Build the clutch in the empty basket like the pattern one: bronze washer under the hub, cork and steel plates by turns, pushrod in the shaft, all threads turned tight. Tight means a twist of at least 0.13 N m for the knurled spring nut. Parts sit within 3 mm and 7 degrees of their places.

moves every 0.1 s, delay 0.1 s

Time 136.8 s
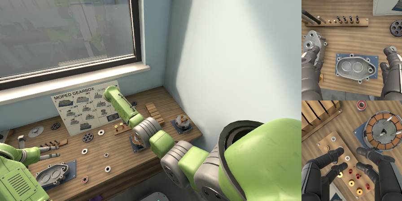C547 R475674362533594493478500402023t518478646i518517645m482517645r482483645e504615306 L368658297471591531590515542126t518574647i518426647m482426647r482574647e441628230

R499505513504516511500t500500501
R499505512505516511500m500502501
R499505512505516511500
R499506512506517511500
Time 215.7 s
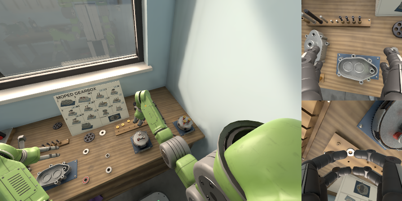C547 R488677361487599507458501409011t518485631i518512631m482509629r482491629e530623288 L367658297471591531590515542126t518574647i518426647m482426647r482574647e440628230

R490491436499446500500m500502501r500498501e508502470 Le499499501
R492499441499450499500e507510474 Le500498501
R494503453499460500500i500499499e506507481
R497503469499474500500e504501488
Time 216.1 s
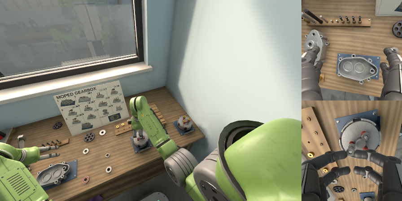C547 R483671336487599497530501405011t518485631i518512631m482511630r482489630e534623275 L367657297471591531590515542126t518574647i518426647m482426647r482574647e440627231

R499504485498487500500m500501500
R500503495i500499500
R501501499
Rr500499500
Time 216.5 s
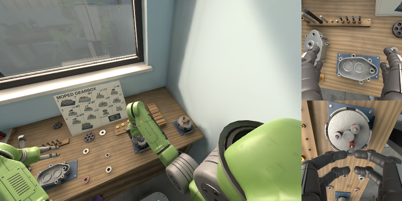C547 R482673328488599492552500415011t518485630i518512631m482512630r482489630e535624272 L367658297471591531590515542126t518574647i518426647m482426647r482574647e440627231

hold
hold
R501500499
R502501498
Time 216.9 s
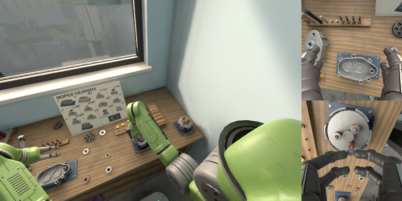C547 R482673328488599492552499415011t518485630i518512631m482512630r482488630e535624271 L367658297471591531590515542126t518574647i518426647m482426647r482574647e440627231

R502503498
R502506498i500498499
R501508499
R501509499
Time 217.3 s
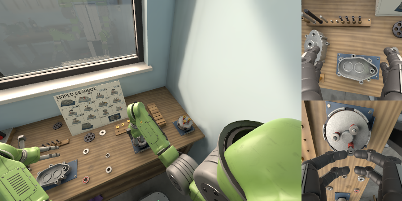C547 R483675327488599492552499414011t518485630i518512631m482512630r482488630e536625271 L367658297471591531590515542126t518574647i518426647m482426647r482574647e440627231

R501506499
R501503499r500501500
hold
hold
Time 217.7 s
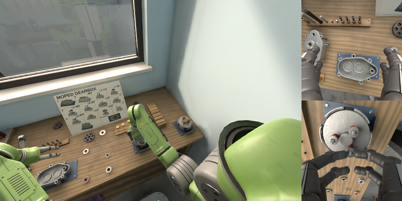C547 R483678327488599492552499415011t518485630i518512631m482512630r482488630e536626271 L367658297471591531590515542126t518574647i518426647m482426647r482574647e440627231

hold
Rt500501500i500499500
R501495499t500499500i500501500r500499500
R501489499t500498500i500502500m500502500r500498500
R501478499t500497500i500503500m500503500r500497500e498494503
R501471499t500494500i500508500m500508500r500492500e497493505
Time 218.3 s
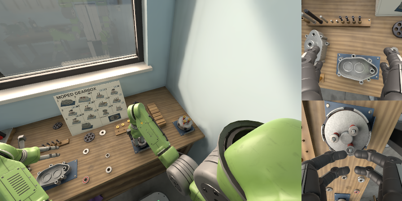C547 R483673327488599492552499414014t518483630i518514631m482513630r482487630e536625271 L367658297471591531590515542126t518574647i518426647m482426647r482574647e440627231

R500474500t500496500e496494505
R500484500e497496504
hold
R501498499
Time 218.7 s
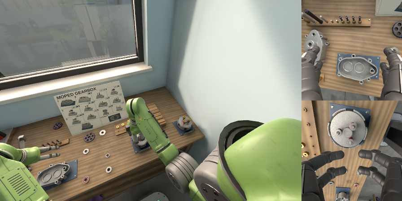C547 R482666327488599492552500414025t518479630i518520631m482520630r482481630e535623272 L367658297471591531590515542126t518574647i518426647m482426647r482574647e440627231

Rr500499500
R501499499i500500499
Rm500501501r500499501
Rt500494506i500506505m500506506r500494506
Rt500482513i500523515m500523515r500478515
Rt500463516i500541516m500541516r500459516
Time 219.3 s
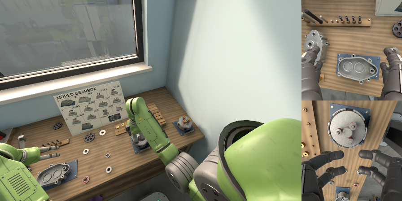C547 R482666327488599492552499415028t518478632i518522632m482522632r482478632e535623272 L367658297471591531590515542126t518574647i518426647m482426647r482574647e440627231

Rt501457510i500545509m500545509r500455509
Rt501472503
Rt500483498i500515498m500514498r500485498
Ri500504499m500504499
